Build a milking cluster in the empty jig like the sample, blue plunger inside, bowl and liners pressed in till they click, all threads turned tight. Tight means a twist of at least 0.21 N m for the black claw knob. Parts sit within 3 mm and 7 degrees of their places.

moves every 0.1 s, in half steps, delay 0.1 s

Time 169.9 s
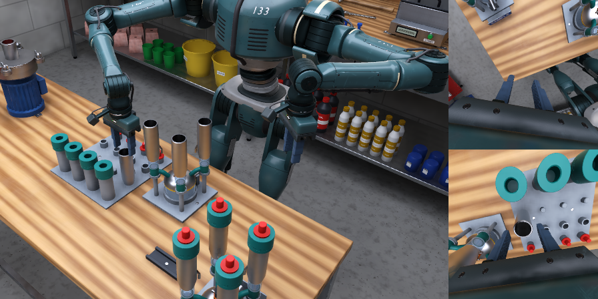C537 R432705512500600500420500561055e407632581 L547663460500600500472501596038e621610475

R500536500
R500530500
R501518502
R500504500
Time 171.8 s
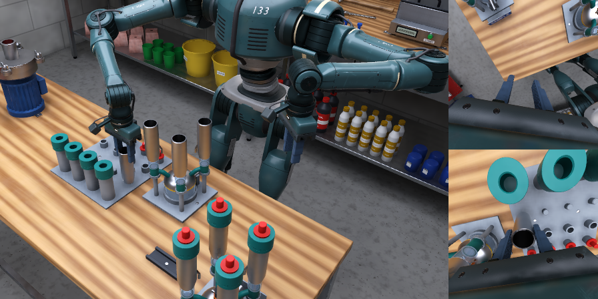C537 R432710512500600500420500561041e408634580 L547663459500600500472501596038e621610474

R503456500500528500500
R503460500500534500500
R504460499500536500500
R506464501500536500500
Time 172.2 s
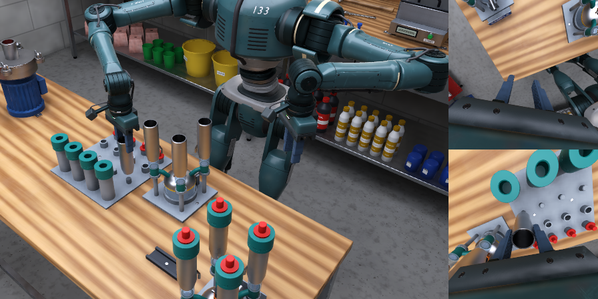C537 R433701512500600500435500576041e407630581 L547663459500600500472501596038e621610474

R508464501500536500500
R511464501500536500500
R512464503500536500500
R514466502500536500500
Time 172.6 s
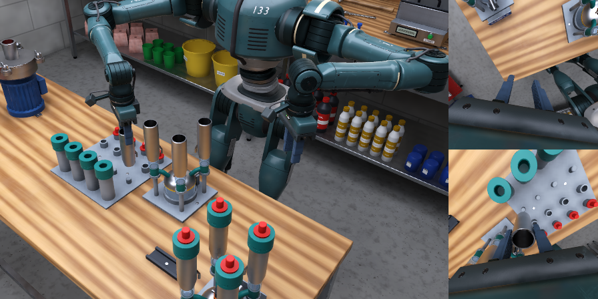C537 R435692512500600500461500592041e406627581 L547663459500600500472501596038e621610474

R515466503500536500500
R518468503500536500500
R520468502500536500500
R520468502500536500500
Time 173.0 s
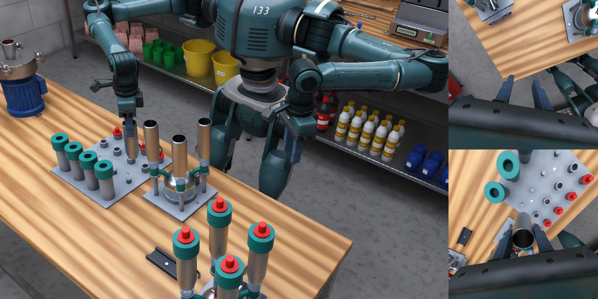C537 R439685513500600501488499599041e406625581 L547663460500600500472501596038e621610474

R521470504500538500500
R524470504500538500500
R524472504500536500500
R524472504500536500500
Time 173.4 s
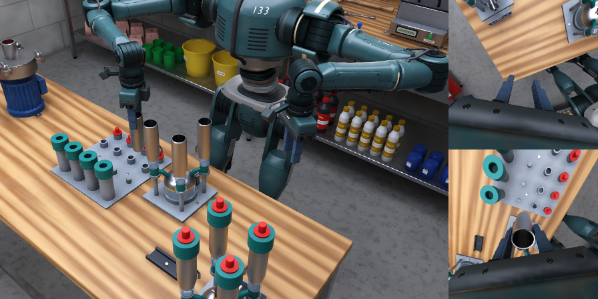C537 R444679514500600501516499599041e407623579 L547663460500600500472501596038e621610474

R525474503499536498500
R525474503499536498500e502484490
R527474504500536500500
R528476506500536500500
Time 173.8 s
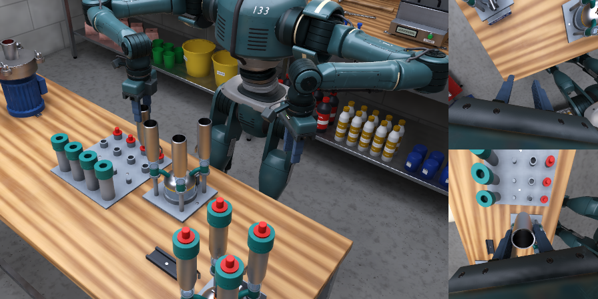C537 R449673514500600501542499591041e407620577 L547663460500600500472501596038e621610474

R528476503500536500500
R528478503500536500500
R529478505500536500500
R531478506500536500500
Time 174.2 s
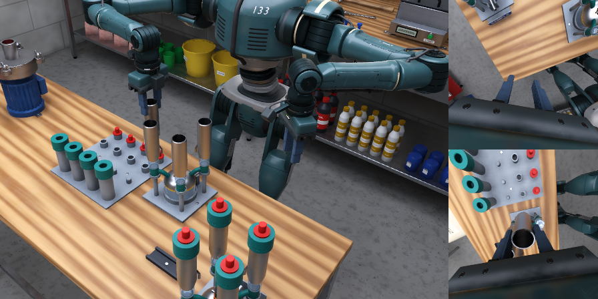C537 R455668515500600501565499576041e408618574 L547663459500600500472501596038e621610474

R532480505500536500500
R532482505500538500500
R531482503500538500500
R532484505500536500500
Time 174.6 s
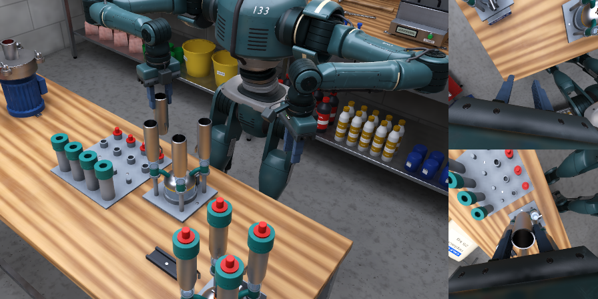C537 R462664517500600501584499554041e410616570 L547663460500600500472501596038e621610474

R533488507500536500500
R535494505500536500500
R534500504500536500500
R527514504500536500500
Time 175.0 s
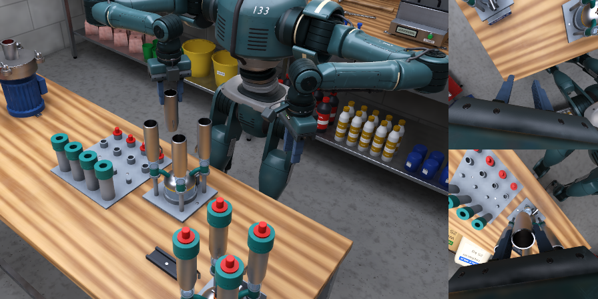C537 R469663518500600501595500533041e411615567 L547663460500600500472501596038e621610474

R515522503500534500500
R507516502500520500500
hold
hold
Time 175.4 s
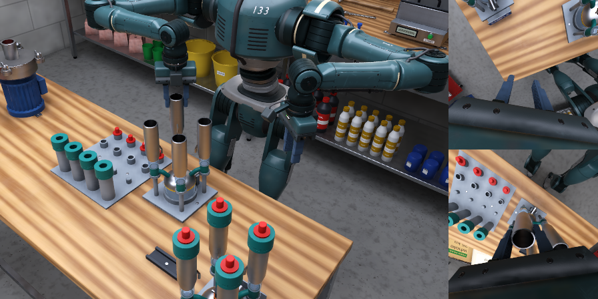C537 R472666518500600501599500514041e413617565 L547663460500600500472501596038e621610474

hold
R500512500499502498500
R502524499
R500528500e502506499
R499528498 Le500500500
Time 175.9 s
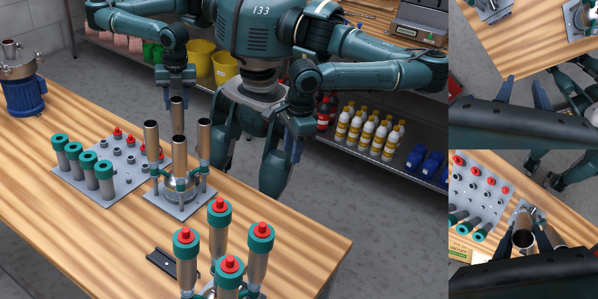C537 R472670518501600501599499513041e412619565 L547663460500600500472501596038e621611475

R500526500
R500524500
R500516500
R500504500
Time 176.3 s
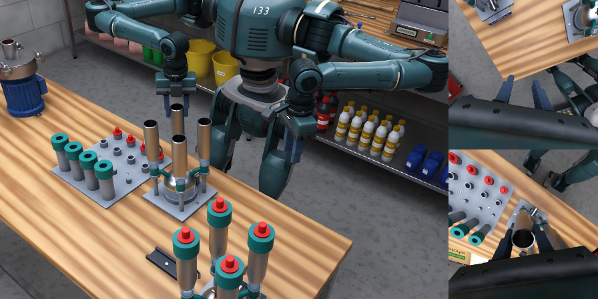C537 R472676518501600500599499513041e412620565 L547663460500600499472501596038e621610475

hold
hold
R500502500502500499510
hold
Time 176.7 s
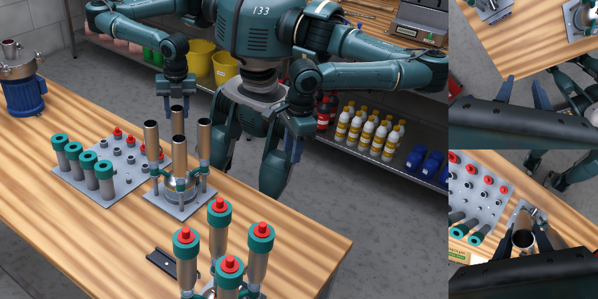C537 R472676518501600500599499513041e412620565 L547663460500600500472501596038e621610475

hold
hold
R500496500
R500476500
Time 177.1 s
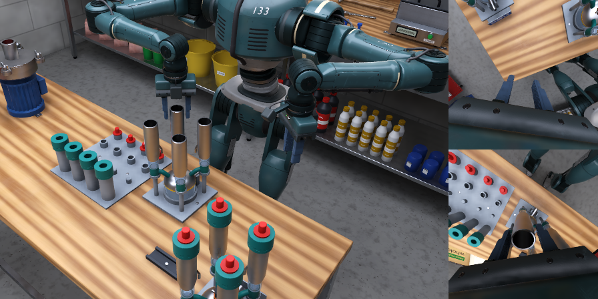C537 R472676518501600501599499513051e413620565 L547663460500600500472501596038e621610475

R502450499
R511430491
R525422480500500500504
R548436464
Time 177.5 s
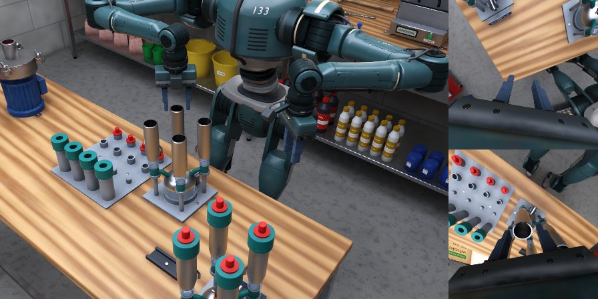C537 R473667517501600501599499513051e413616564 L547663460500600499472501596038e621610475

R567460449
R575490443
R570516446
R548536464
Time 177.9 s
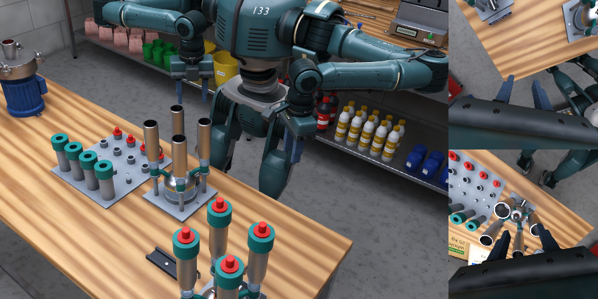C537 R488658506501600501599499513055e427611547 L547663459500600500472501596038e621610474

R525544483
R508530494
R502510499
R500502500498500501500
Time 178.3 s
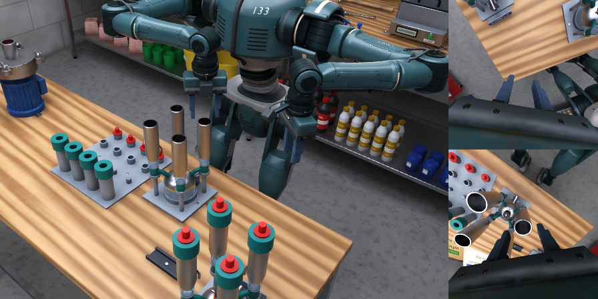C537 R493665502501600501599499513055e430614544 L547663460500600500472501596038e621610475

hold
R500502500
R499512498
R500526500
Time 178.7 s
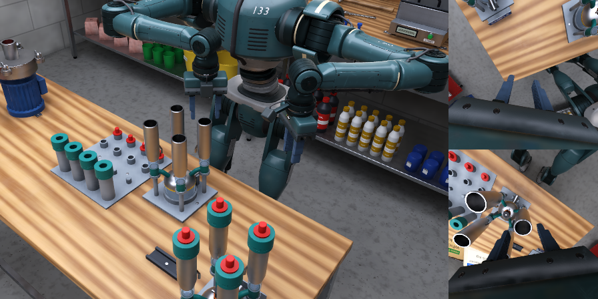C537 R493665502501600501599499513055e430614544 L547663460500600500472501596038e621610475

R500534500
R500538500
R498536501
R500530500
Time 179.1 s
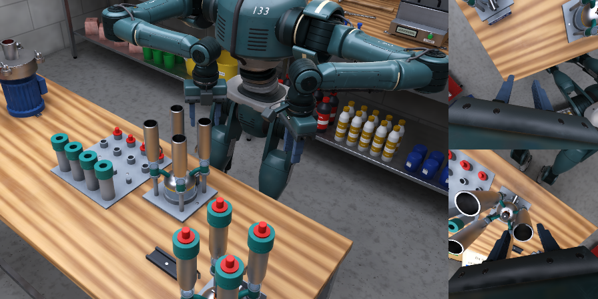C537 R493672502501600501599499513055e430617544 L547663460500600500472501596038e621610475

R500518500
hold
hold
R500500500498500501460
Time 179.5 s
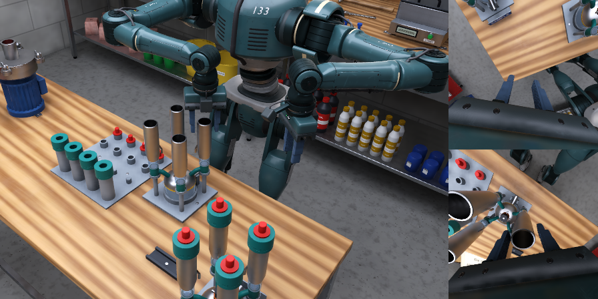C537 R493676502501600501599499513055e430620544 L547663460500600500472501596038e621610475

R500500500498500501460
R500498500500500500460
R500498500500500500460
R500500500500500500490
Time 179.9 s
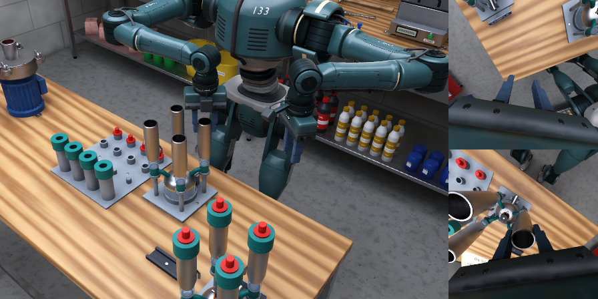C537 R493676502500600500599500513041e430619544 L547663460500600500472501596038e621610475

R500498500500500500490
R500498500500502500490
R500500500500518500500
R500500500499532498500
R500498500500524500500
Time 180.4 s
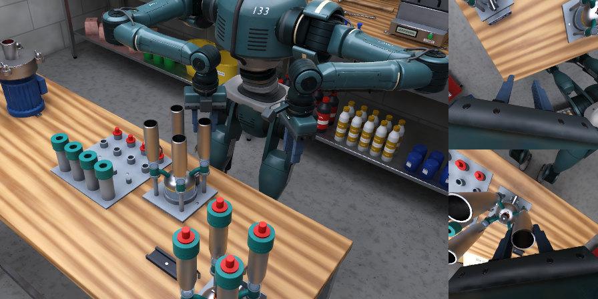C537 R493676502500600500600500507040e430619544 L547663460500600500472501596038e621610475

hold
hold
hold
hold
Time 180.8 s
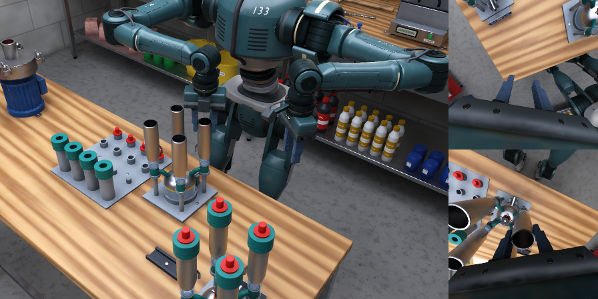C537 R493676502500600500600500497040e430620544 L547663459500600500472501596038e621610475

hold
hold
hold
R500498500500500500511
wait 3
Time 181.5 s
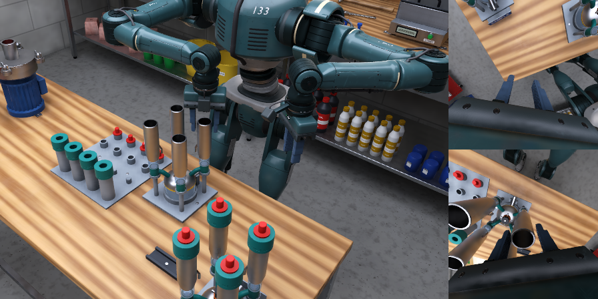C537 R493676502500600500600500497051e430619544 L547663460500600500472501596038e621610475

R500486500
R500462500
R493440503
R479424506500498500500
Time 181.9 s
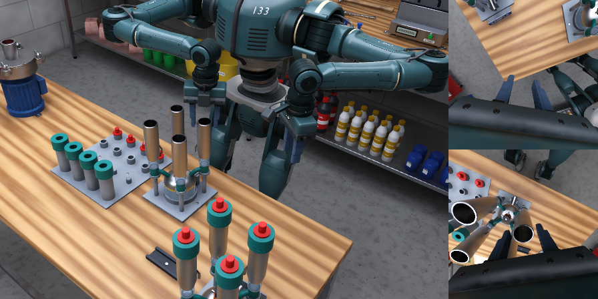C537 R493668503500600500600500497051e429616544 L547663459500600500472501596038e621610475

R455426511500496500500
R428448516
R409472521500496500500
R402488522
